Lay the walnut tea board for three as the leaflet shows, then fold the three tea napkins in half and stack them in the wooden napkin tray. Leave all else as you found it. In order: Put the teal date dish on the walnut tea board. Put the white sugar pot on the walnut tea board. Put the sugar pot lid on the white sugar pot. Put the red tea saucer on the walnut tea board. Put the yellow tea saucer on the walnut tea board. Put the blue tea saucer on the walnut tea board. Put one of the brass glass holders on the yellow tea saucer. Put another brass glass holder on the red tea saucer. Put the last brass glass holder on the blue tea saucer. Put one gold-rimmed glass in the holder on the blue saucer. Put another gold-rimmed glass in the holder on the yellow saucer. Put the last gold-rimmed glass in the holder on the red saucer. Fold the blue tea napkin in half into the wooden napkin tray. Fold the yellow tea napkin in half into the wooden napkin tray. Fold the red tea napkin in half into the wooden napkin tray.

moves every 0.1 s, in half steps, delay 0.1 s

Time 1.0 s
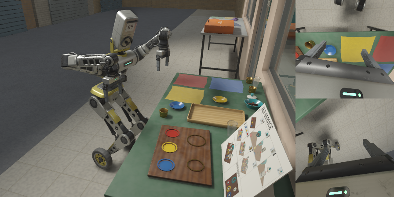C527 R449648543500600500447500415110e383606571 L522635628500600500553500585110e529592699

hold
R507498509503500502500
R519496523508500507500
R533494543512502512500
R546494560516502516500
R554492567519502518500
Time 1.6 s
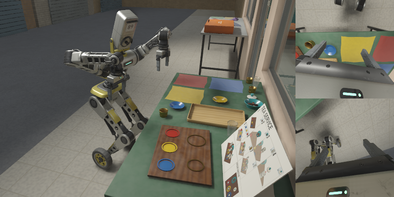C527 R454647549493600507446502416110e388601571 L522635628500600500553500585110e529591699

R557490569520502517500
R554488569520502517500
R554488569522502518500e579480500
R556490570522504518500e576502489
R555490568519504518500e574518481
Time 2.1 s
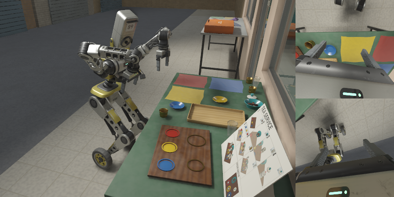C527 R469644568476594526444509418110e410590572 L522635628500600500553500585110e529591699

R554488567519502518500e574526481
R554488569522502518500e574528485
R548490561519502516500e566528490
R536492545514502511500e551524493
R521494527509502505500e528516496
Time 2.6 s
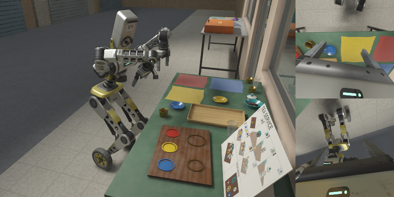C527 R483641586462583542440513421110e431596568 L522635628500600500553500585110e529592699

hold
R502500501502500501500
hold
R500502500500500500500
R498494499 L500494500
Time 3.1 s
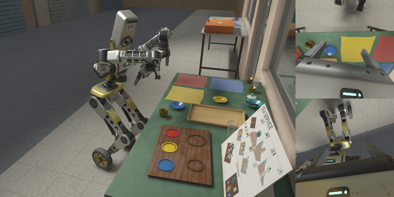C527 R485641588461580545440514422110e435598568 L522635628500600500553500585110e529592699

R498480499e497480501 L500480500e500482500
R500464500e500464500 L500464500e500464500
R499454502e500456500 L500454500e500456500
R500452500e499456502 L500452500e498456499
R500456500e499458502 L500456500e498458499
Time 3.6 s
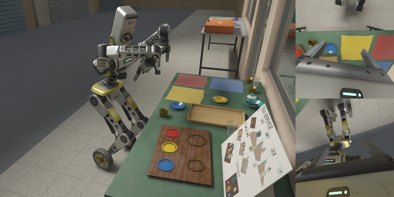C527 R485632588461581545440514422110e434592568 L522626628500600500553500585110e529585699

R500464500e500462500 L500464500e502462501
R500478500e499470497 L500480500e503468502
L500494500
hold
hold
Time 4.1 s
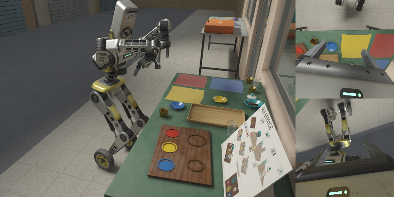C527 R485626588461581545440514422110e434583568 L522620628500600500553500585110e529576699

hold
hold
B505500500
B517500500
B531500500
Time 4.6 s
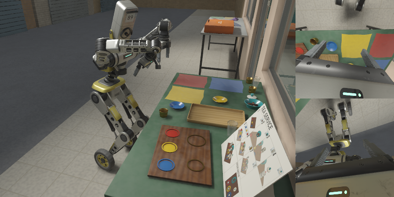C527 R486625588461581544440514422110e435583567 L523620628500600500553500585110e530576699

B540500500
B537500500
R500500500 B524500500
B508500499
B500500494
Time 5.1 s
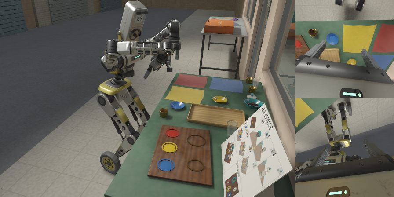C527 R501626578461580545440514422110e450583558 L538620618500600500553500585110e544576690

B501500486
B505500478
B508500470
R498500499 B510500463
L498500499 B512499456
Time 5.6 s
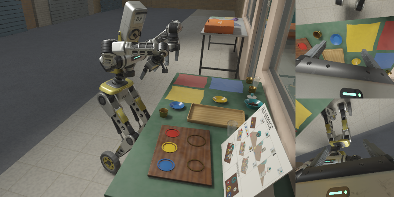C527 R495626574465581547434514427110e444583558 L535620611500600500559500580110e547576683

B514499450
L499500497 B516499444
B517499439
B518499434
R498500499 B519499429
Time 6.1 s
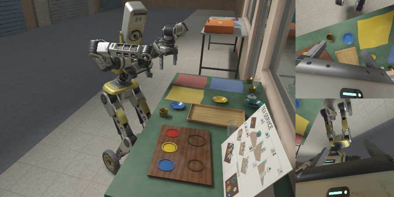C527 R480626562475581554420514442110e427583556 L526620589500600500575500566110e553576658

B520499425
L498500499 B521499423
B522498421
B522498419
B522498418
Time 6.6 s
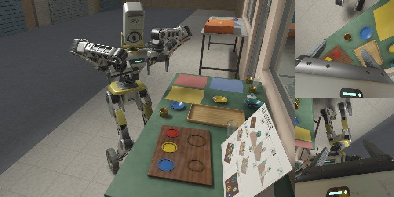C527 R455626551492581559406514468110e404583561 L507620563500600500591500541110e553576622

B522499418
B522499418
B522498420
B521498423
B520499426
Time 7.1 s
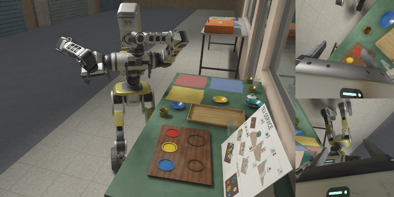C527 R426626548511581558401514499110e381583573 L480620543500600500599500511110e542576585

B519499429
B518499433
L500500500 B517499438
B515499444
B514499450
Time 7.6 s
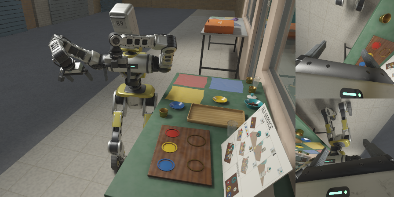C527 R403626552525581553404514524110e365583589 L454620534500600500599500485110e524576558

B512499456
B510500463
R503500499 L502500501 B508500470
B506500477
L501500498 B504500485
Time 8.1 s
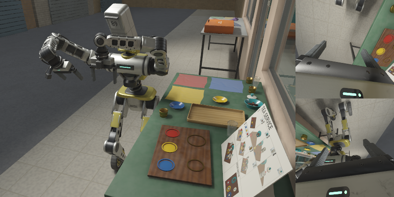C527 R390626557533581549409514538110e358583600 L438620532500600500596500471110e510576544

B502500493
L503500499
hold
hold
hold
L518510490499492502500
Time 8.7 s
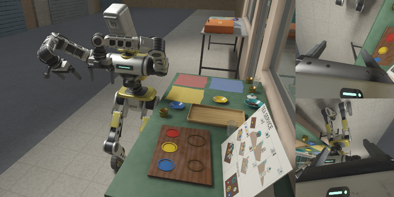C527 R389626558534581549409514540110e357583602 L437620532500600500595500469110e507576542

L538520478497484501500
L562530467496476502500
L576536459494470503500
L583540454494468503500e584512496
L584542452494468503500e581514501
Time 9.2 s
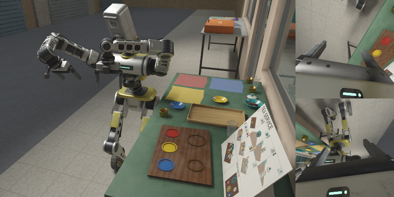C527 R389626558534581549409514540110e357583602 L449626525498600496599501486110e520579539

L584540452494466503500e577520504
L583540454495466504500e573524506
L583540454495468504500e569524508
L585540455494468503500
L587538459494466503500
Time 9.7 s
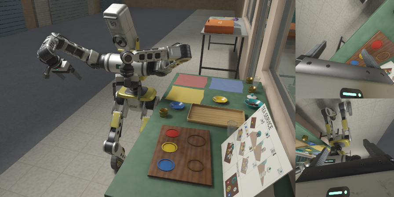C527 R389626558534581549409514540110e357583602 L472638512497599490598505517110e542584540

L589536464495464501500
L591532472495464501500
L592526482492464502460e567528535
L587518494494464503460
L581512501495464504460
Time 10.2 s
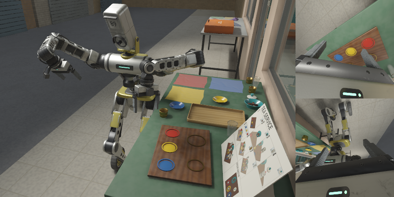C527 R389626558534581549409514540110e357583602 L497647503498599483587510549101e561593547

L572510508496462502469
L565506513498462503500e544542531
L561502515498464503500
L560500519499464502500
L561498527499462502500
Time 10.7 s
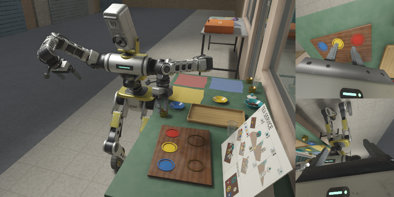C527 R389626558534581549409514540110e357583602 L516649505501598480564515575040e575604557

L562496529498462503500
L561492534498464503500
L559490537500464504500
L559488542500464504500
L559488542498464503500
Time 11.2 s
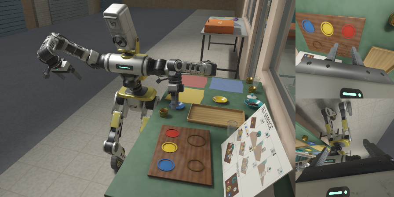C527 R389626558534581549409514540110e357583602 L533648514504598479533518593040e585617568

L549490536499470502500
L537492529500478500500
L531494523500482500500
L531494523501482503500e508510526
L532494524501480503500e513494538
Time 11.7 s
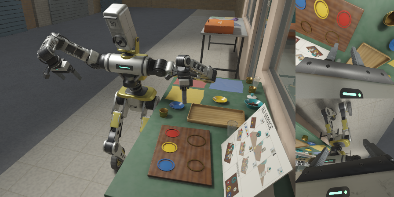C527 R389626558534581549409514540110e357583602 L546645523507598479508520598040e588628576

L532494524499480502500e512490542
L532492524499480502500e511492541
L540490531499476502500e509494547
L552490538498468503500e508498561
L559492542498464503500e507494571
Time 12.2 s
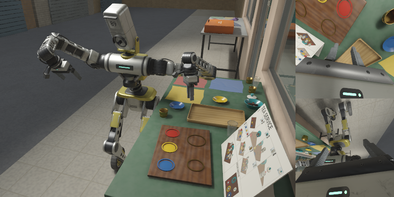C527 R389626558534581549409514540110e357583602 L555643530509598480487521597040e591627588

L561492543500464504500e504488576
L561494543500464504500e499486576
L562496541498462503500e495480579
Re500496500 L563500539498462503500e487472581
L563502539498464503500e482466578
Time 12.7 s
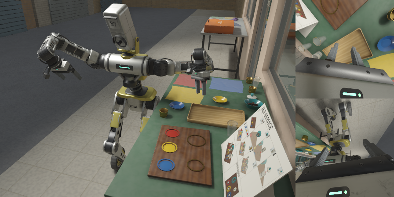C527 R389626558534581549409514540110e357583602 L572641542511598483454521586040e591624609

L563504539499464502500e478464573
L565504536498464499500e476462565
L565506536499464495500e477474554
L566508537498464492500e482492538
L567512535498464492500
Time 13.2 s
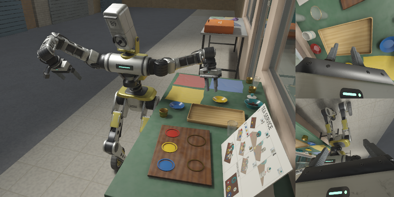C527 R389626558534581549409514540110e357583602 L590642552517598486427522565040e585615628

L567514535498464492500
L568516534499464490500
L567518532501464491500
L567520532501464491500
L567522532499464490500
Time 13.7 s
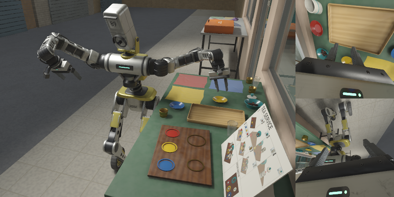C527 R389626558534581549409514540110e357583602 L608647562528596492411529536040e581614634

L568522531499464490500
L568522531498464492500e502504497
L568524531498464492500e504510498
L568524531499464490500e505504491
L566524530499464490500e506502490
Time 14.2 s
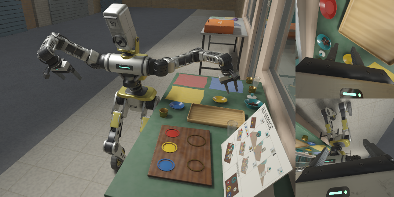C527 R389626558534581549409514540110e357583602 L627653571537593503407537503040e581615635

L566524530499464490500e508506486
L568524531499464490500e510506483
L567524532499464490500
L558520527498468492500
L543516521500476493500
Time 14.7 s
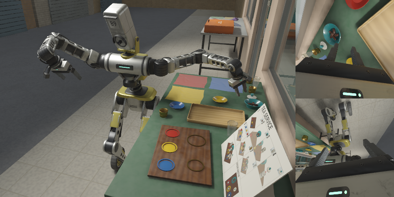C527 R389626558534581549409514540110e357583602 L646660579542590516415544471040e584616631

L528510512500486496500
L510504506501494498500
hold
hold
hold
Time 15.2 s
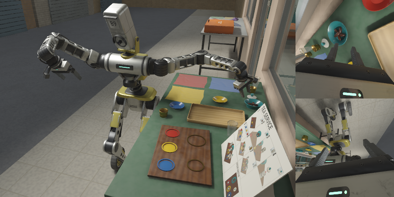C527 R389626558534581549409514540110e357583602 L652662583542588521421547461040e585616628

L503508499501500498477
L506516501500500496500
L508526502501500494500
L509534505504500493500
L511536504505500491500e499514502
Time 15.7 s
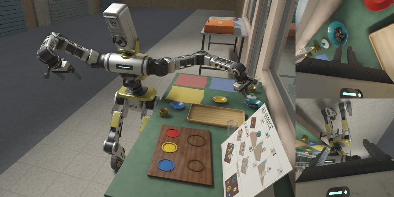C527 R389626558534581549409514540110e357583602 L654665583544587522422550461017e585617628

L513536505503500490500e499514502
L513534505502500492500e500512500
L515532506504500493500e501510498
L517534507e503512495
L518536508e504516493
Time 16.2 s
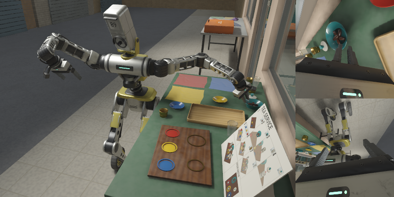C527 R389625558534581549409514540110e357583602 L657675585551582525426557463017e585620628

L518534508
L518530508
L514524508
L510516506
L505508503
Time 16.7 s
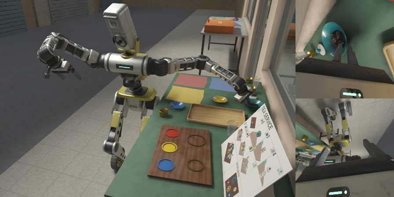C527 R389626558534581549409514540110e357583602 L662684587551582526427557464017e586624625

L502504501
hold
hold
L500500500500500500494
hold
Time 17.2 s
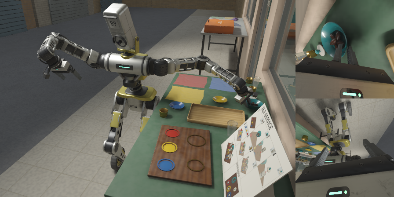C527 R389626558534581549409514540110e357583602 L663685587552582525427558464014e587624625

L500500500500500500496
hold
L500500500500500500497
hold
hold
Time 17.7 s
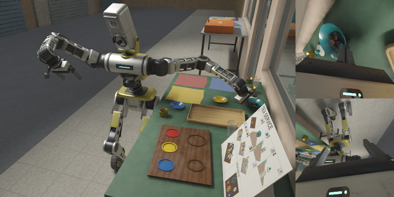C527 R389626558534581549409514540110e357583602 L663685587551582525427557464003e587624625

hold
hold
L500500500500500500504
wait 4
L498486499
L496470500499500502500
L490450501501500503500
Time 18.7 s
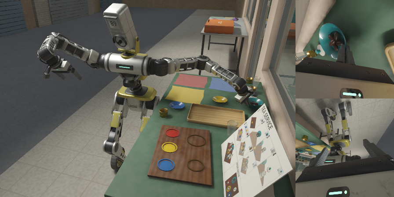C527 R389626558534581549409514540110e357583602 L662683587551582525426557463003e586624625

L488438500501500503500
L486434496500500504500e496480507
L480436495501500505500e497486505
L471442490501504505500e495484509
L462450482500506504500e494480510
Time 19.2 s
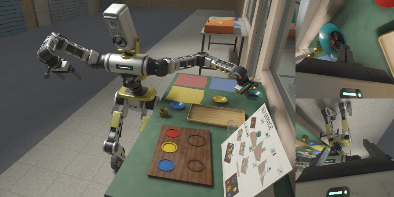C527 R389626558534581549409514540110e357583602 L658667586547585525423553464003e585618627

L453462477499512502500
L446474473500518500500
L444484469501520498500
L442492468501518498500
L442494468500518500500
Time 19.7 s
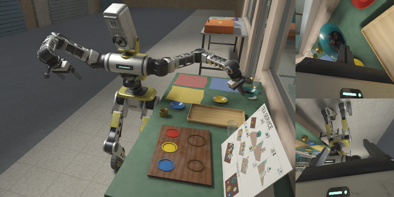C527 R389626558534581549409514539110e357583602 L644659579549585518419552475003e583614632

L442494468500518500500
L441496465500518500500e498504503
L441496465502518501500
L442494468500516500500
L442494468500516500500
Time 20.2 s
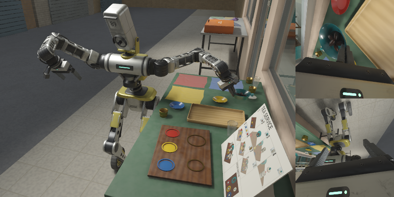C527 R389626558534581549409514540110e357583602 L628658570551585510415552490003e581614634

L442494468500518500500
L440494467500518500500e505504491
L440496467500518500500
L440496467500518500500
L440494467500518500500
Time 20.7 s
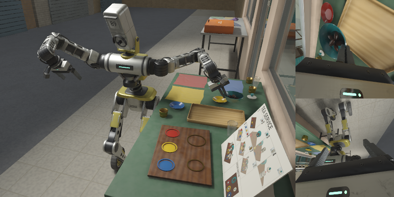C527 R389626558534581549409514539110e357583602 L611656561552585501415552504003e582613633

L440494467500518500500
L440496467500516500500
L440496467500516500500e515506467
L441494465500518500500
L442494464500518500500
